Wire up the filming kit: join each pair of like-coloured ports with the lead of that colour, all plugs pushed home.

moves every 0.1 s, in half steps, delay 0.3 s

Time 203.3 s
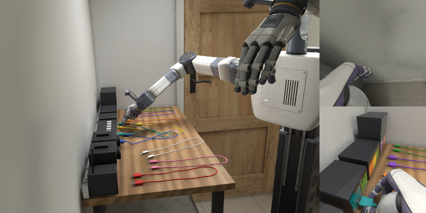C517 R445629602443581491486501599008t515529624i516559625m506545563r490542556l478542551e539552618 L548531388500600500577500563096t515512623i521394624m504394625r487393622l472396602e636525384

R490502494
R488502493
R488502493
R486504492
R484504492
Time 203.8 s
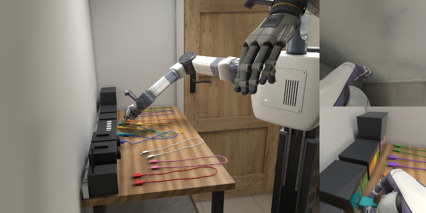C517 R445629602443581491486501599008t515529624i516559625m506545563r490542556l478542551e538552618 L548531388500600500577500563096t515512623i521394624m504394625r487393622l472396602e636525384

R484504492t507530488r500501500
R483504490
R483504490
R481504489
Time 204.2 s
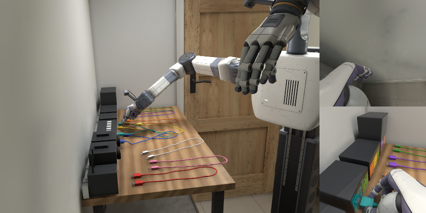C517 R444629602443582491486501599007t513530624i516559626m506545563r490542556l478542551e538552617 L548531388500600500577500563096t515512623i521394624m504394625r487393622l472396602e636525384

Rt509528489
hold
R486506492
R490506494
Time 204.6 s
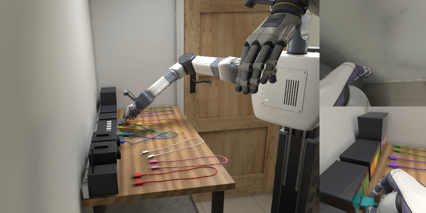C517 R444629602443582491486501599007t512531624i515560626m506545563r490543556l478542551e537552617 L548531388500600500577500563096t515512623i521394624m504394625r487393622l472396602e636525384

hold
Rt510528489
hold
R488504493
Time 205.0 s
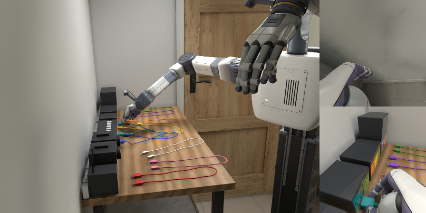C517 R444629602443582491486501599007t512531624i515560626m506545563r490543556l478542551e537552617 L548531388500600500577500563096t515512623i521394624m504394625r487393622l472396602e636525384

hold
R488504493t505515496i502484495
R490504494t499500500i500499500
Rt500498500i500502500
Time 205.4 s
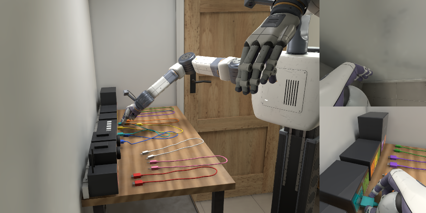C517 R444629602443582491486501599007t513531624i515560626m506545563r490543556l478542551e537552617 L548531388500600500577500563096t515512623i521394624m504394625r487393622l472396602e636525384

Rt501496500i500503500
Rt501494500i499507499m500500502r500499502l500499501
Rt502495500i500507499m500501504r500498504l501497503
Rt502499500i500504499m500499507r500499503l501498505
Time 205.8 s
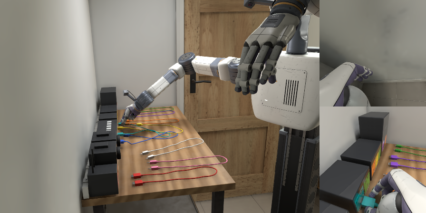C517 R443629601443581491486501599010t512529624i515562626m506545563r490543556l478542551e537552617 L548531388500600500577500564096t515512623i521394624m504394625r487393622l472396602e636525384

Rt501501500m500499504r500499506
Ri500499500m500498505r500499505l500500502
Rm500499504r500499505l500500502
R503500499r500500502
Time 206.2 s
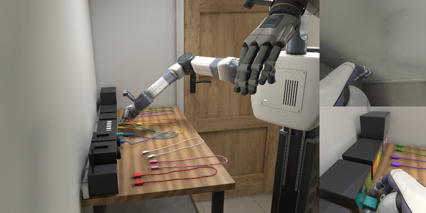C517 R443629601443581491486501599018t514524624i515569625m506545567r490541559l479539554e537553617 L548531388500600500577500564096t515512623i521394624m504394625r487393622l472396602e636525384

Ri500499500m500500502r500500502l500500502
R510502503500500507500m500501502
R521506508499500521500l500500502
R528508508498500527500
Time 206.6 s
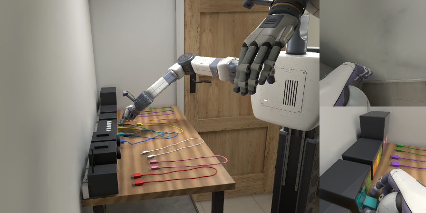C517 R443629601443581491486501599015t515525624i515569625m506543573r490540565l478539557e537552617 L547531388500600500577500563096t515512623i521394624m504394625r487393622l472396602e636525384

R525506506495500523500
R517504506497500517500l501500501
R514504504498500515500e498486499 Le500502500
R511504502499500513500e492482493
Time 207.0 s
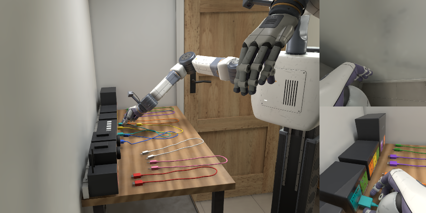C517 R446630602434574490486500599016t515525624i515568625m507544574r490540566l478539559e539551618 L547531388500600500577500563096t515512623i521394624m504394625r487393622l472396602e636525384

Re492486493
hold
hold
R500500500
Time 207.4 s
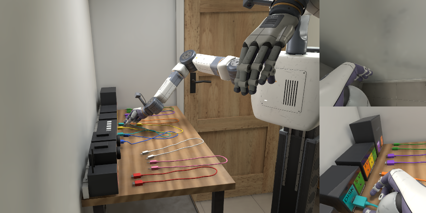C517 R449630603426566489486500599016t515525624i515568625m507544574r490540566l479539560e540549619 L548531388500600500577500563096t515512623i521394624m504394625r487393622l472396602e636525384

Rt500504500i500496500
R502502497
R502504492i500496500e491496492
Rt500503500i500496500
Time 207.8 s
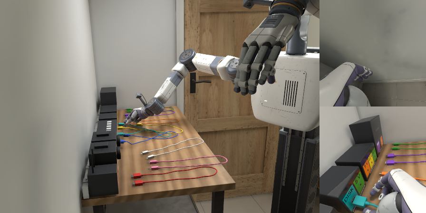C517 R449630603425566489486500599015t515525624i515568625m507544574r490540566l479539560e539548618 L548531388500600500577500563096t515512623i521394624m504394625r487393622l472396602e636525384

R499504497t500503500i500496500
Rt500503500i500495500
R498500499t500503500i500495500
R498500499t500503500i501495500
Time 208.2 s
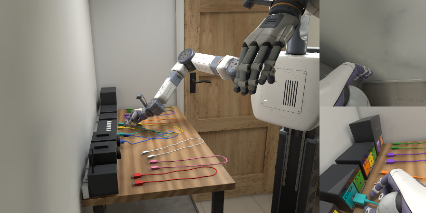C517 R449631602425566489486500599008t515530624i515563625m507544574r490540566l479539560e538548617 L548531388500600500577500563096t515512623i521394624m504394625r487393622l472396602e636525384

Rt500503500i501495500
R498500499t500503500i501495500
R497500501t500504500i500495500
R496496500i500495499
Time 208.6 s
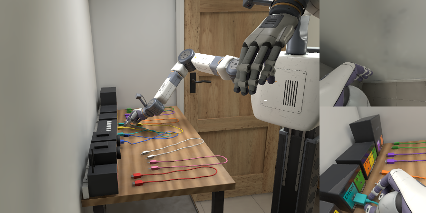C517 R449631602425566489486500599002t515534624i516557626m507544574r490540566l479539560e538548617 L548531388500600500577500563096t515512623i521394624m504394625r487393622l472396602e636525384

R492492498t501504499i501495498
R489492496t501512496i502487495m500500497r500500498l500500498
R486494496t503519493i504480492r500500497
R487498494t503521492i504476490m500500497l501500497
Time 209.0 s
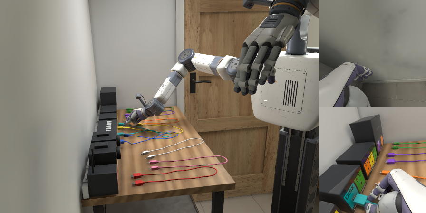C517 R448631602425566489486500599000t514536625i516554626m506544574r490540566l479539560e538548617 L548531388500600500577500563096t515512623i521394624m504394625r487393622l472396602e636525384

R487500494m500500497r500500497
Rm500500497r500500497l501501497
Rt503520492i504476489m500500497r500500497
Rm500500497r500500497l500500498
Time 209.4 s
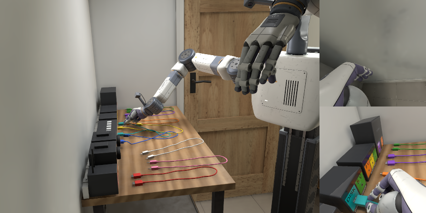C517 R448630602425566490486500599000t514538624i516554626m507544571r490540563l479539557e538548617 L548531388500600500577500563096t515512623i521394624m504394625r487393622l472396602e636525384

R486504492m500500497r500500497l500500498
R483506490
R481508489m500500497r500501498l500501498
R478506489
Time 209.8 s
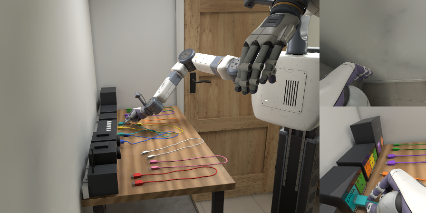C517 R448630602426566490486500599000t514538624i516554626m507544567r491540560l479540554e538548617 L548531388500600500577500563096t515512623i521394624m504394625r487393622l472396602e636525384

R477504488
R476500486t504520492m500501498r499501499l500501499
R475500483
R478504487
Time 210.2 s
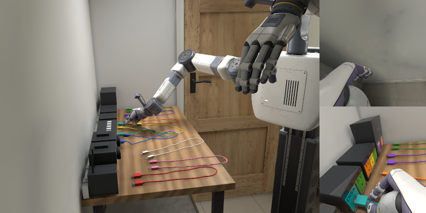C517 R447630602426566490487500599000t513538624i516554626m507544564r491541558l479541552e537549617 L548531388500600500577500563096t515512623i521394624m504394625r487393622l472396602e636525384

R485504491r500501499
R496502495
R500502496
R500502496
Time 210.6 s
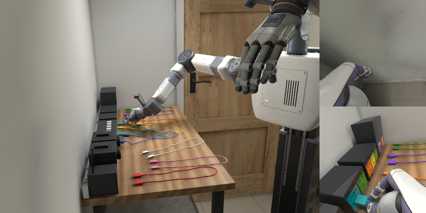C517 R447630601426566491487500599000t513538624i516554626m507545562r490541557l478542551e537549617 L548531388500600500577500563096t515512623i521394624m504394625r487393622l472396602e636525384

hold
hold
R498502496t503517494i503480491m500500501
Rt502503498i501496497m500499505r500499502l500500502
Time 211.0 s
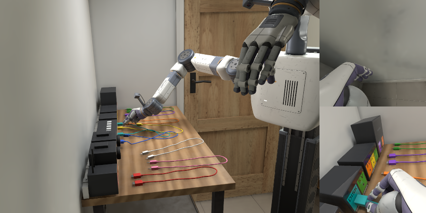C517 R447630602425566490486500599000t514538624i517554626m507545562r490542556l478542551e538548617 L548531388500600500577500564096t515512623i521394624m504394625r487393622l472396602e636525384

R499500497t501487500i499514499m500499506r500498507l500499503
R501500498t500481500i498520499m500498508r500499505l501498507
R504500500t500480501i498522499m500499507
R508498502t499489501r500500502l500499504
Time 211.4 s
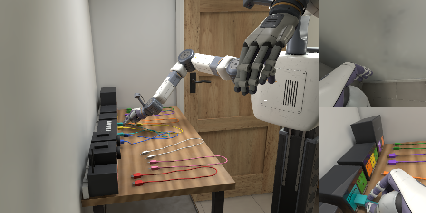C517 R447630601425566490486500599000t515537624i517555626m507544565r490541557l478541552e538548617 L548531388500600500577500564096t515512623i521394624m504394625r487393622l472396602e636525384

R517488503t500497500i499504500m500501503r500500502
R527476502i500499501r500500502l500500501
R536460491t500501500r500500502
R539452474501500498500i500498500r500500502
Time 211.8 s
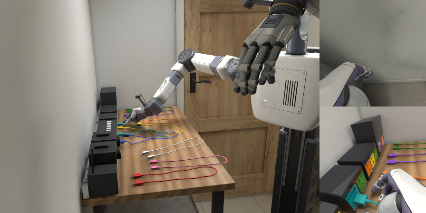C517 R448630601425566489486500599027t515518624i515577625m507543573r490540563l479539558e538548617 L548531388500600500577500564096t515512623i521394624m504394625r487393622l472396602e636525384

R536462440
R533478407500498496500r500500501
R526492387499498495500
R520498386501500494500
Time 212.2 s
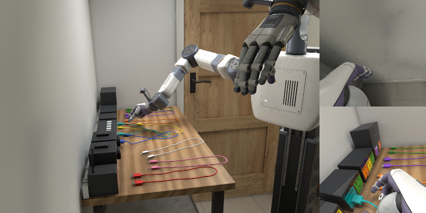C517 R455622598426566490486500599026t515519624i515575625m507544574r490540565l479539559e543543620 L548531388500600500577500563096t515512623i521394624m504394625r487393622l472396602e636525384

R521500384501500494500
R522498382501500494500
R523498385501500494500
R521500384501498494500
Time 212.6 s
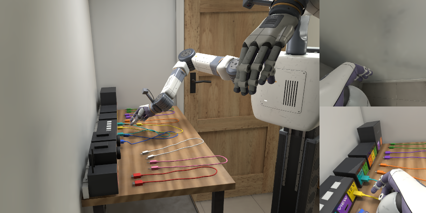C517 R461620576428569489485500599025t515519624i515575625m507544574r490540566l479539559e538547617 L547531388500600500577500563096t515512623i521394624m504394625r487393622l472396602e636525384

R520500386500498493500e443552433
R521498384500500493500
R521496384501500494500
R523500385502500492500e447544405
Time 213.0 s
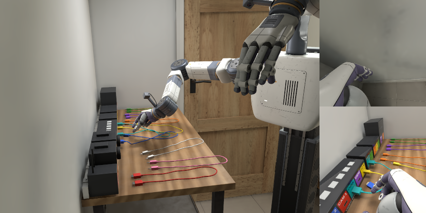C517 R466620550432573489484500599025t515519624i515575625m507544574r490540566l479539559e524562604 L548531388500600500577500563096t515512623i521394624m504394625r487393622l472396602e636525384

R520502386501498491500e447516398
R520500386500498493500e444478387
R521498389501500494500e449458380
R521496389501500494500e459456375
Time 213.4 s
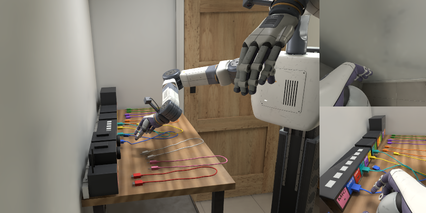C517 R470619529436576490484500599025t515519624i515575625m507544574r490540566l479539559e515569590 L548531388500600500577500564096t515512623i521394624m504394625r487393622l472396602e636525384

R522498387501500494500e471466377
R523502385500500493500e483476378
R522510390500500493500e492476381
R522520394501498494500e501472382
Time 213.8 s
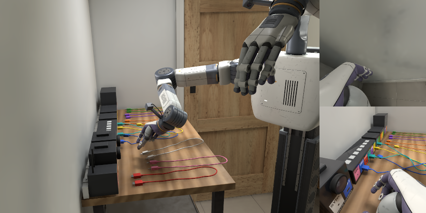C517 R474619506439579490484500599025t515519624i515575625m507544574r490540566l479539559e505564566 L548531388500600500577500563096t515512623i521394624m504394625r487393622l472396602e636525384

R517530410500498496500e509474393
R514536431e513482412
R509534454499500497500e514484431
R507526474e511484455 Le500500500
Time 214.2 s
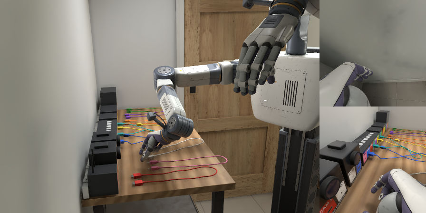C517 R479622484442581491484499599025t515519624i515575625m507544574r490540566l479539559e503558541 L547531388500600500577500563096t515512623i521394624m504394625r487393622l472396602e636525384

R503516488e506488475
Re502496492
hold
hold
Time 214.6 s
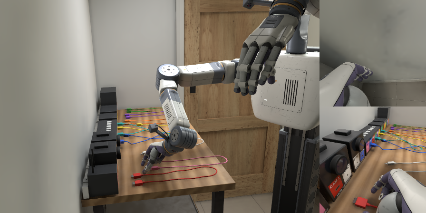C517 R481628475443582491484500599025t515519624i515575625m507544574r490540566l479539559e505555526 L548531388500600500577500564096t515512623i521394624m504394625r487393622l472396602e636525384

hold
R484516504500498500500t500505500i500496500
R469534509500496500500
R472540508500496500500t500505500i500496500
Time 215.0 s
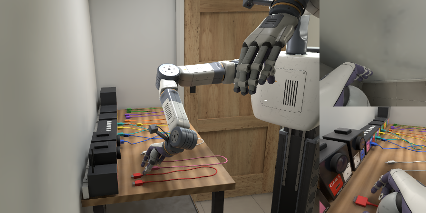C517 R481629475443582491484500599025t515519624i515575625m507544574r490540566l479539559e506554525 L548531388500600500577500563096t515512623i521394624m504394625r487393622l472396602e636525384

R486530503t500504500i500496500
R496518500t500504500i500496500
Rt500504500i500496500
R500506500t500504500i500496500
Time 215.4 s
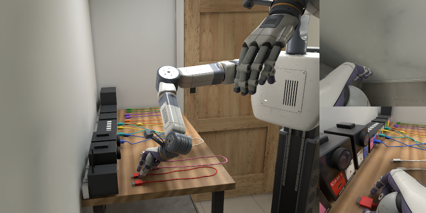C517 R476635476444582489482500598018t515524624i515570625m507544574r490540566l479539559e506557525 L547531388500600500577500563096t515512623i521394624m504394625r487393622l472396602e636525384

Rt499505500i500496500
Rt499505500i500496500
Rt499505500i500495500
Rt498506499i500495500
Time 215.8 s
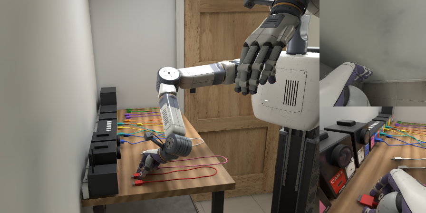C517 R476636476443582489481500598012t516528625i515566625m507544574r490540566l479539559e506558525 L548531388500600500577500563096t515512623i521394624m504394625r487393622l472396602e636525384

Rt498504500i500494500
Rt499511497i501489497m500500499r500500499
Rt501522492i503479492m500500497r500500497l500500498
Rt503531487i506472487
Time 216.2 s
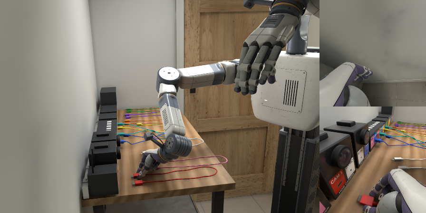C517 R476636476443582489481500598008t516531625i515564626m507544574r490540566l479539559e506558525 L548531388500600500577500563096t515512623i521394624m504394625r487393622l472396602e636525384

R500500500t502530487i505473487m500500497r500500497l501500497
R500488500t502530487i505471487m500500497r500500497
R497470501500502500500m500500497l501501498
R493454500500506500500t502522492i503477491m500500497r500500497l500501498
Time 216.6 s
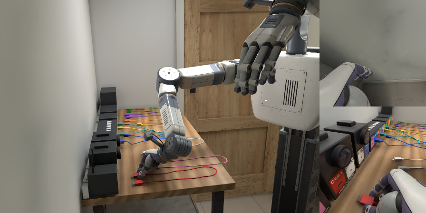C517 R476636476443582489481500598006t516532625i515562625m507544572r490540563l478539557e506558525 L548531388500600500577500563096t515512623i521394624m504394625r487393622l472396602e636525384

R483462501500508500500t502513496i500485495m500500497l500500498
R468482499500508500500m500500497r500501497l500500498
R460500497t503514496m500500497l500501498
R465504495m500500497r500501498l500501498
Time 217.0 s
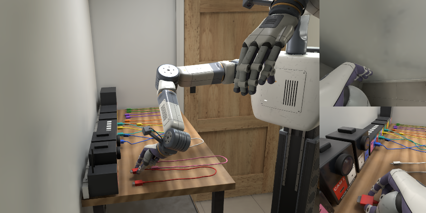C517 R475629476443582491484500599005t515533624i518563626m507544568r490540560l479540555e505555526 L548531388500600500577500563096t515512623i521394624m504394625r487393622l472396602e636525384

R479504497
R491500499m500501498r499501498l500501498
hold
hold
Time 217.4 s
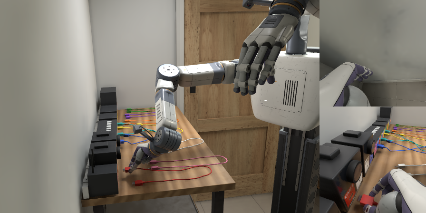C517 R468629476443582492487500599007t516532625i515562626m507544564r490541557l479541552e505555525 L547531388500600500577500563096t515512623i521394624m504394625r487393622l472396602e636525384

hold
R492502498502500501500
R484502495
R484502495502500501500
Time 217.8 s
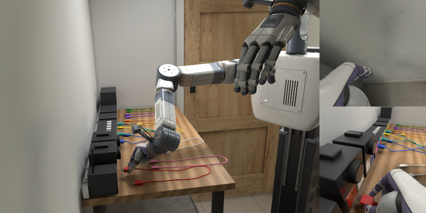C517 R467629476443582492486500599007t516532625i515562626m507545563r490542556l478542551e505555525 L548531388500600500577500563096t515512623i521394624m504394625r487393622l472396602e636525384

R489500498
R494500499
R496498500
R497500501
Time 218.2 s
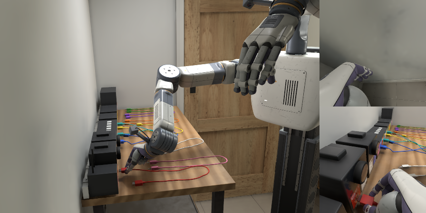C517 R465629475443582493487499599007t516532625i515562626m507545563r490542556l478542551e506555524 L548531388500600500577500563096t515512623i521394624m504394625r487393622l472396602e636525384

R497504501
R497502501
R496500500
R494498499t502517495i502484495r500501500
